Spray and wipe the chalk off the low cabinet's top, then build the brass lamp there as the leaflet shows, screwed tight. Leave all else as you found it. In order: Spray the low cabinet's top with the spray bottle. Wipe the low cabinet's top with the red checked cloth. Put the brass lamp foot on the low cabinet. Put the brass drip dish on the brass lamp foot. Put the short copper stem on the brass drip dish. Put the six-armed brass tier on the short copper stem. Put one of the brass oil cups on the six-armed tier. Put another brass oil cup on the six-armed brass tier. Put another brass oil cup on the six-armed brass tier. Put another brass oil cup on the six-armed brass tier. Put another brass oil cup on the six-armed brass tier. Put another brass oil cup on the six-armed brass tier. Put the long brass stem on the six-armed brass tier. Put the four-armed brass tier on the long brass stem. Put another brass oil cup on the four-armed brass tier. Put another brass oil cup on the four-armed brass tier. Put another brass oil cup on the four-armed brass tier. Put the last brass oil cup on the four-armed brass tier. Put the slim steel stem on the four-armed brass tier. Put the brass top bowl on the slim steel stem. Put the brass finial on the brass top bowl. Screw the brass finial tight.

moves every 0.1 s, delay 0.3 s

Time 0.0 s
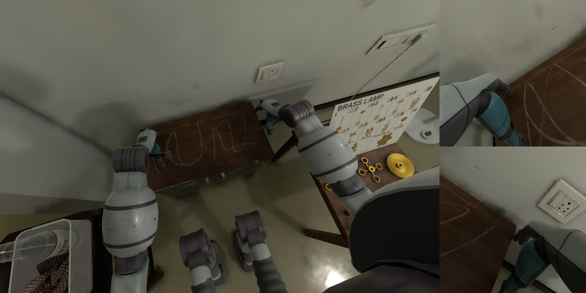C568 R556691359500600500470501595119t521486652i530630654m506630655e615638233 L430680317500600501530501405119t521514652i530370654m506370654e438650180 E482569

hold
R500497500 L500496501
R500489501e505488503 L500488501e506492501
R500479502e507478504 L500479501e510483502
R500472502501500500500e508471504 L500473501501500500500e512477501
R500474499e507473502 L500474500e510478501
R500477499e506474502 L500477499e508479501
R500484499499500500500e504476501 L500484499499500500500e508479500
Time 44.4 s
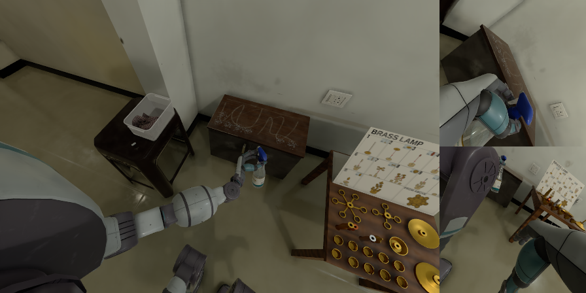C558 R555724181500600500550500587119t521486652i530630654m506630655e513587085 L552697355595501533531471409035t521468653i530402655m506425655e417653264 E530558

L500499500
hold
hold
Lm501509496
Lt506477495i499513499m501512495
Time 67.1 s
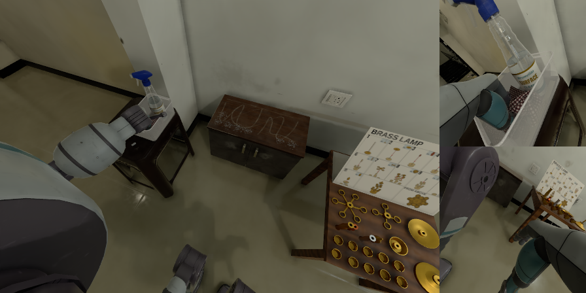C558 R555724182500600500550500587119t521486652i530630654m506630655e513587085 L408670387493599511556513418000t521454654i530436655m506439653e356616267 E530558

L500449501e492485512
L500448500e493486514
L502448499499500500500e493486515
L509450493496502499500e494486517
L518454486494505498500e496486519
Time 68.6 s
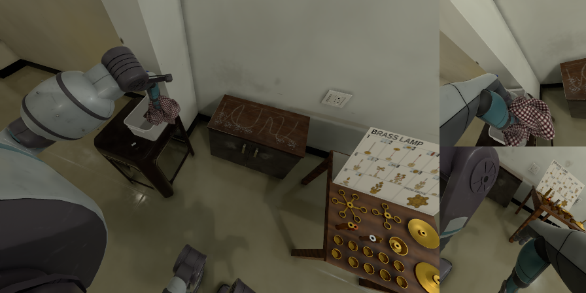C558 R555724182500600500550500587119t521486652i530630654m506630655e513587086 L439625382497600501521502402000t521454654i530436655m506440653e351599291 E530558

L533514515505515498500
L525511512504511498500e507504506
L513507507503507499500
L505503503
hold
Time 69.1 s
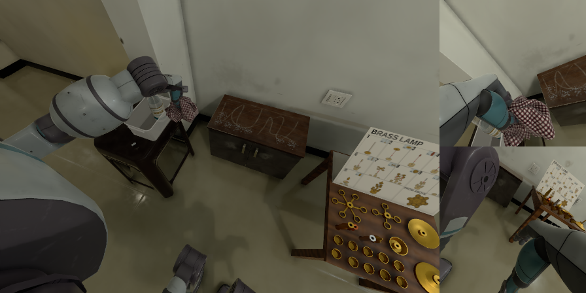C558 R555724181500600500550500587119t521486652i530630654m506630655e513587085 L457632390500600509492509401000t521454654i530436655m506440653e357601299 E530558

L501501500500500499500
L500501500
hold
hold
hold
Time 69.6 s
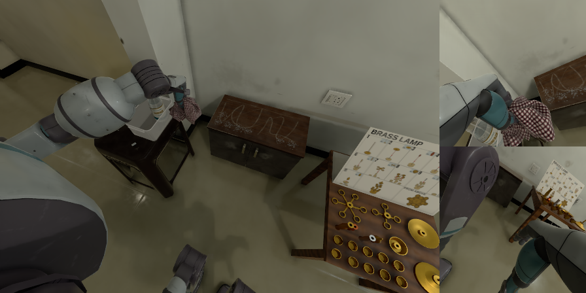C558 R555724182500600500550500587119t521486652i530630654m506630655e513588086 L460633391501599510488510401000t521454654i530436655m506440653e358602300 E530558

hold
hold
hold
hold
hold
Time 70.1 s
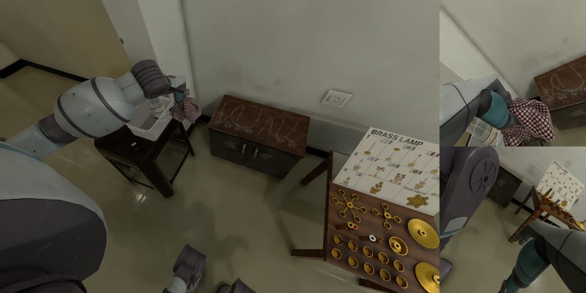C558 R555724182500600500550500587119t521486652i530630654m506630655e513588086 L459633391501599510488511401000t521454654i530436655m506440653e358602300 E530558

hold
hold
hold
hold
hold
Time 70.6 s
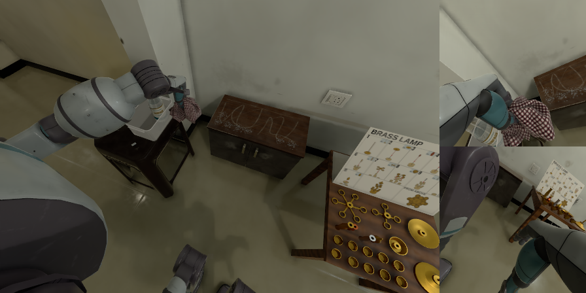C558 R555724182500600500550500587119t521486652i530630654m506630655e513588086 L459633391501599510488511401000t521454654i530436655m506440653e358602300 E530558

hold
hold
hold
hold
hold
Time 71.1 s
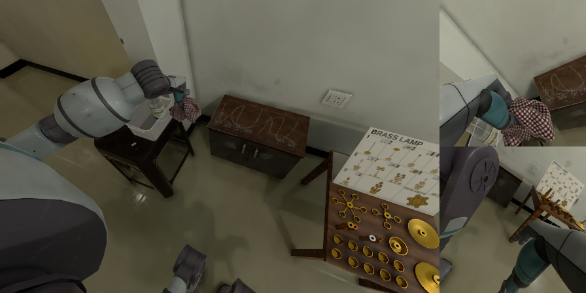C558 R555724182500600500550500587119t521486652i530630654m506630655e513588086 L459633391501599510488511401000t521454654i530436655m506440653e358602300 E530558

hold
hold
hold
hold
B500500499
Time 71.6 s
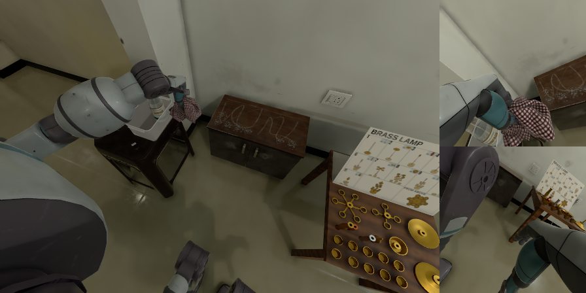C558 R555724182500600500550500587119t521486652i530630654m506630655e513588086 L459633391501599510488511401000t521454654i530436655m506440653e358602300 E530558

B503500490
B508500474
B515499456
B520498441
B523498432
L501500500 B523498429
B521498434
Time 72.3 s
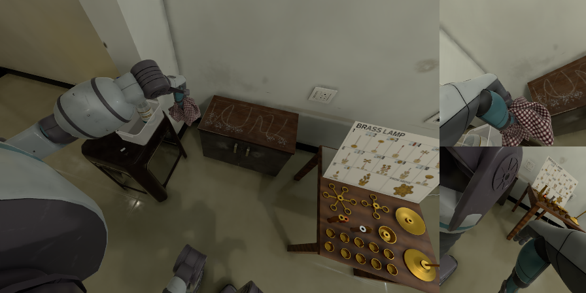C558 R555724182500600500550500587119t521486652i530630654m506630655e515588086 L460633391501599511488511401000t521454654i530436655m506440653e355602297 E530558

B518498444
B513499460
B507500478
hold
hold
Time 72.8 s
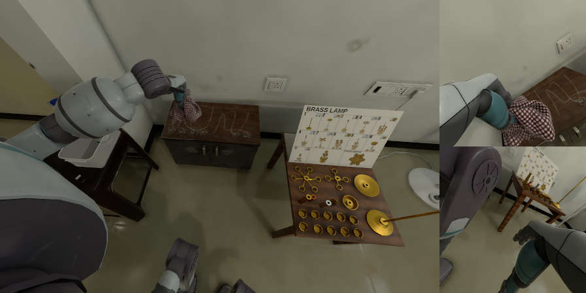C558 R555724181500600500550500587119t521486652i530630654m506630655e515587085 L459633391501599510488510401000t521454654i530436655m506440653e356602297 E530558

hold
hold
hold
hold
hold
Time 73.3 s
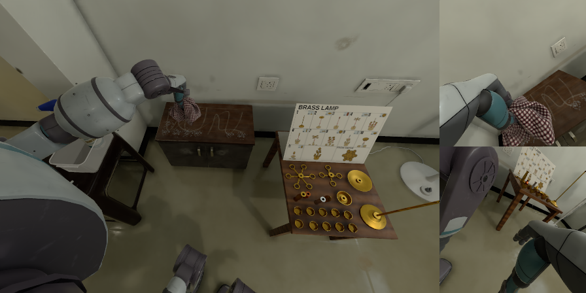C558 R555724182500600500550500587119t521486652i530630654m506630655e513588086 L459633391501599510488511401000t521454654i530436655m506440653e358602300 E530558

hold
hold
L494506507500499500500
L487512515501498500500
L479521526501497500500
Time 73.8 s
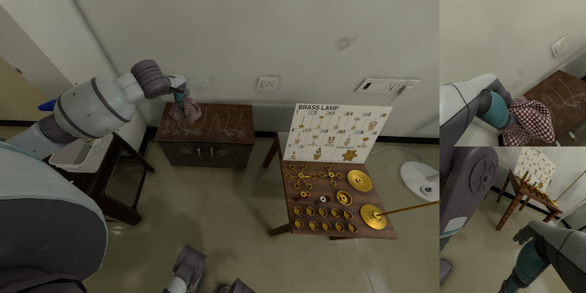C558 R555724182500600500550500587119t521486652i530630654m506630655e513588086 L459633391501599510488511401000t521454654i530436655m506440653e358602300 E530558

L474526532502497500500
L470529537502496500500
L469530538502496500500
L469530539502496500500e503504500
L469531538503496500500e505505501
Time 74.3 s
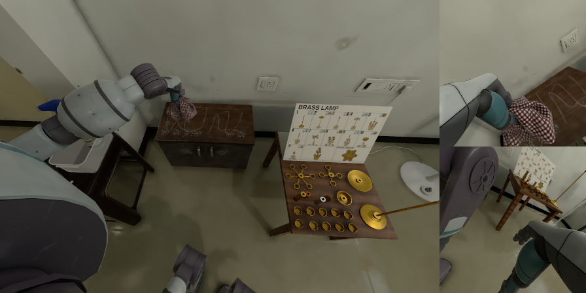C558 R555724182500600500550500587119t521486652i530630654m506630655e513588086 L451642402500599512492512401000t521454654i530436655m506440653e357603298 E530558

L469530538503496500500
L469530538503496500500
L469530539503496500500
L469531539503496500500
L469530539503495500500
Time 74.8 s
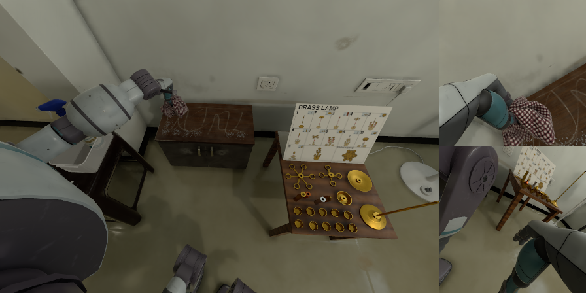C558 R555724182500600500550500587119t521486652i530630654m506630655e513588086 L436657421500599514499514401000t521454654i530436655m506440653e360605298 E530558

L469530538503495500500
L469530538503496500500e518508515
L470531537503496501500
L472531534503496501500
L478533528502497500500
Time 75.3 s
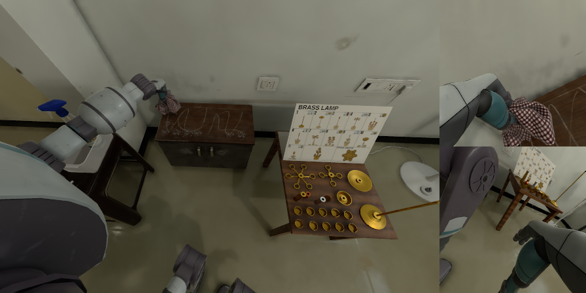C558 R555724182500600500550500587119t521486652i530630654m506630655e513588086 L420672440499598517507517402000t521454654i530436655m506440653e367611303 E530558

L484532521502498500500
L490530513
L495529507
L497528504501499500500
L499527502
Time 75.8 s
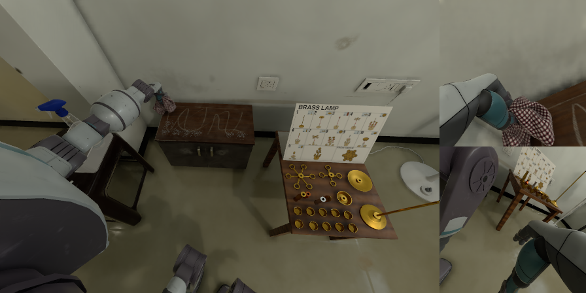C558 R555724182500600500550500587119t521486652i530630654m506630655e513588086 L409688454498598519511520403000t521454654i530436655m506440653e378614310 E530558

L500523500
L500514500
hold
hold
hold
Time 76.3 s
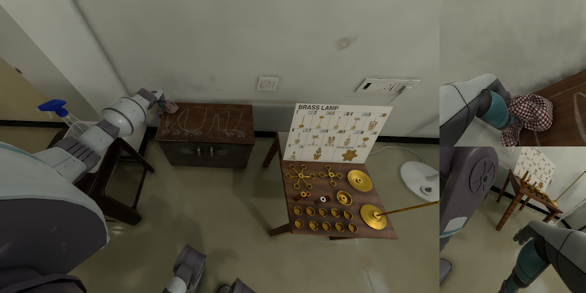C558 R555724182500600500550500587119t521486652i530630654m506630655e513588086 L408701456498598520512520403000t521454654i530436655m506439653e386619312 E530558

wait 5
L502505499
L512505499500501501500
L526505498500503501500
L543504498500505500500
L554505498500505499500
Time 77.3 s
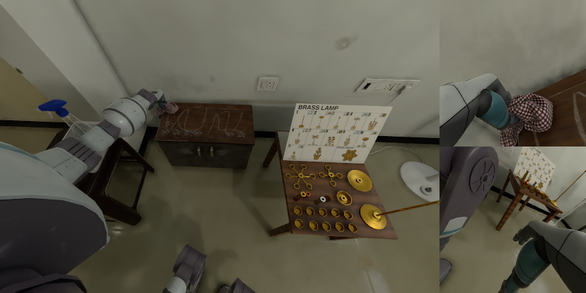C558 R555724182500600500550500587119t521486652i530630654m506630655e513588086 L408701456498598521512521403000t521453654i530436655m506439653e387619313 E530558

L560505498500506499500
L561505497500506500500
L562505496499507500500
L562505497499506500500
L561505497500506500500
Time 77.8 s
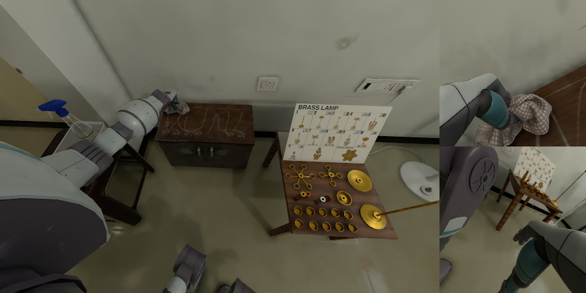C558 R555724182500600500550500587119t521486652i530630654m506630655e513588086 L431701455499598521504521402000t521453654i530436655m506439652e394623313 E530558

L562504497500507499500
L562504496500507499500
L562504497500506499500
L562503496500506500500
L561503497500507500500
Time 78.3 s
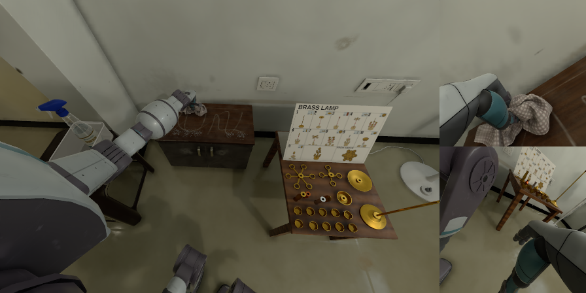C558 R555724182500600500550500587119t521486652i530630654m506630655e513588086 L460700454501598521493521402000t521453654i530436655m506439652e407628316 E530558

L561503497500507500500
L561503497500506500500
L562502496500506500500
L561502496500506499500
L560502497500507499500
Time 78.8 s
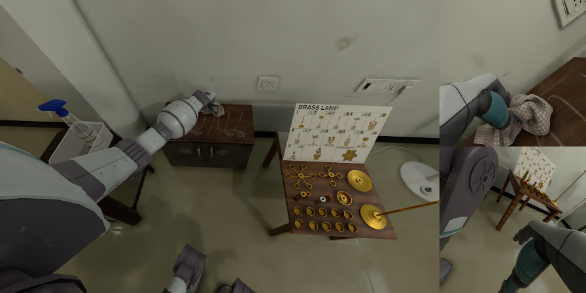C558 R555724182500600500550500587119t521486652i530630654m506630655e513588086 L490700452503598521483521404000t521453654i530436655m506439652e423630319 E530558

L560501497500507500500
L561501497500507500500
L561501497500506500500
L560500497500506499500
L556500493500506499500
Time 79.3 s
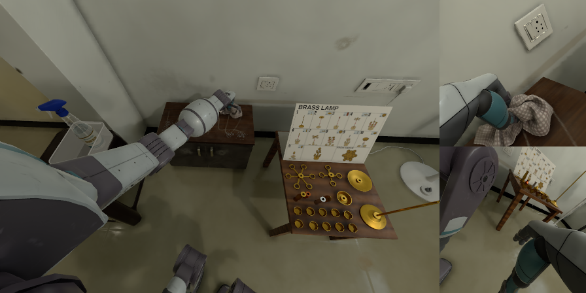C558 R555724182500600500550500587119t521486652i530630654m506630655e513588086 L520700451506598520472521406000t521453654i530436655m506440652e442629323 E530558

L540500479500505500500
L517502468500503500500
L483505473500500500500
L456506487500496499500
L440508499500494500500
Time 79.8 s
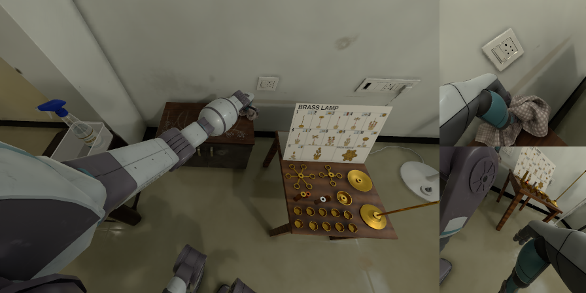C558 R555724182500600500550500587119t521486652i530630654m506630655e513587086 L545700444507598519463520409000t521453654i530436655m506440652e460625325 E530558

L438508502499493500500
L436508503499493500500
L436508502499493500500
L435508502500493501500
L436509503500493501500
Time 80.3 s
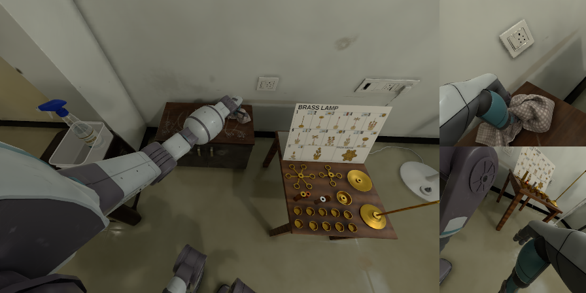C558 R555724182500600500550500587119t521486652i530630654m506630655e513588086 L524701441507598520470521407000t521453654i530436655m506439652e444634317 E530558

L436508502500494501500
L435508502499494501500
L435508502499493501500
L436507502500493501500
L436507502500493501500
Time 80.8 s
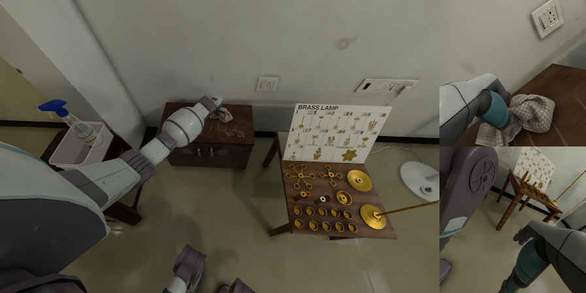C558 R555724182500600500550500587119t521486652i530630654m506630655e513588086 L494701442505598521481521404000t521453654i530436655m506439652e425636311 E530558

L435507502500493501500
L436506502500493501500
L436506502500493501500
L437505502500493501500
L437505502499493501500
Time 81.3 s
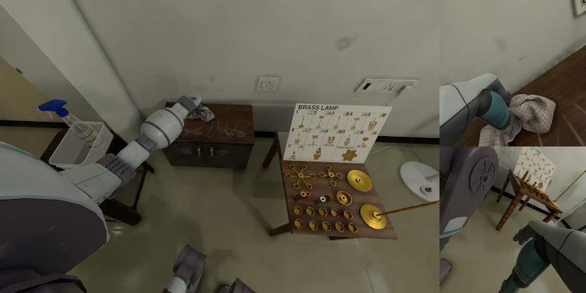C558 R555724182500600500550500587119t521486652i530630654m506630655e513588086 L464701443503598521492521403000t521453654i530436655m506439652e409635306 E530558

L436505502499493501500
L436504502500493500500
L437503502500493501500
L439503500500493501500
L444503492500494501500
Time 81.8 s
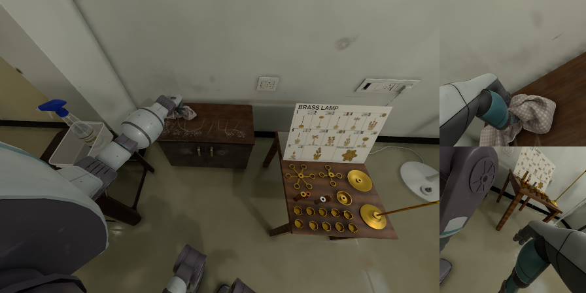C558 R555724182500600500550500587119t521486652i530630654m506630655e513588086 L435701445500598520503520402000t521453654i530436655m506439652e396632302 E530558

L453503482500495500500
L470505475500496500500
L487506475
L497506483500499501500
hold
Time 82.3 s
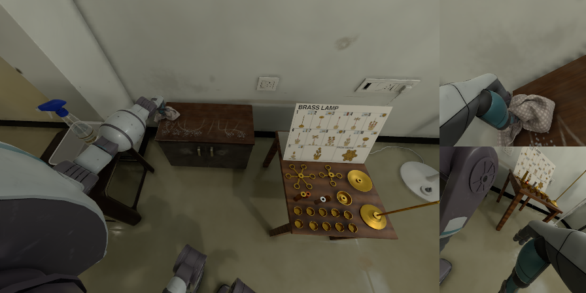C558 R555724182500600500550500587119t521486652i530630654m506630655e513588086 L409701441498598520513520403000t521453654i530436655m506439653e384628297 E530558

hold
hold
hold
hold
hold
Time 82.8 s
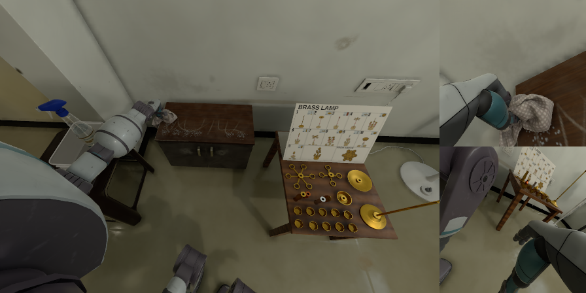C558 R555724182500600500550500587119t521486652i530630654m506630655e513588086 L407701436497598521514521403000t521453654i530436655m506439653e381630290 E530558

hold
L501505499
L511505498500501500500
L523505498500503500500
L540505497500505500500
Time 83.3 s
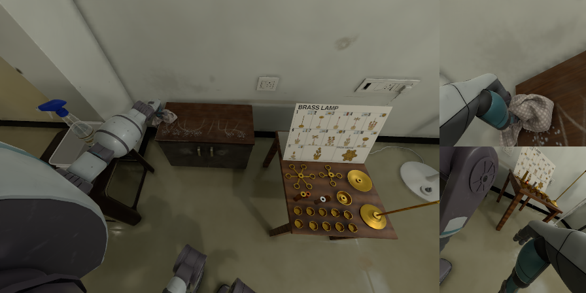C558 R555724182500600500550500587119t521486652i530630654m506630655e513588086 L407701436497598521514521403000t521453654i530436655m506439653e381630291 E530558

L551506497499506500500
L558506497499506500500
L560505497500507500500
L561505497500507500500
L560505496500507500500
